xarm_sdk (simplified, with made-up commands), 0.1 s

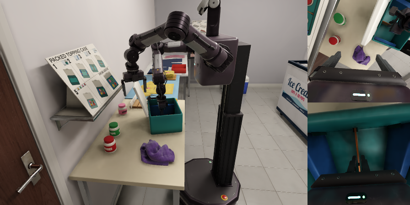R 366 -51 65, 0 0 -100, 8 -100 0, 16. L 521 142 341, 0 0 -100, -94 -34 0, 110. Base. Camera 397 1132 736, 2 -90 -43, -100 1 -5
right.set_servo_cartesian([365.7, -51.2, 64.8, -179.9, 0.1, 4.4])
right.set_gripper_position(123)
left.set_servo_cartesian([521.0, 141.5, 340.7, 179.9, 0.0, -69.9])
left.set_gripper_position(850)
base.move(0.0, 0.0, 0.0)

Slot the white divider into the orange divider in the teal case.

right.set_servo_cartesian([365.6, -50.1, 72.2, -180.0, 0.1, 4.4])
left.set_servo_cartesian([520.8, 141.6, 341.0, 180.0, 0.1, -69.9])
base.move(0.1, -0.1, 0.0)
